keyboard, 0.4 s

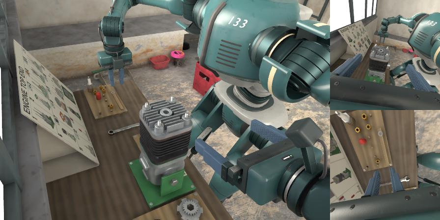R -146 515 786, 1 100 1, 89 -1 45, 25. L 131 293 298, -44 26 86, 89 0 46, 110. Base. Camera 1366, 4 63 78, 100 -6 0

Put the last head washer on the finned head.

R> a26 f51 w66
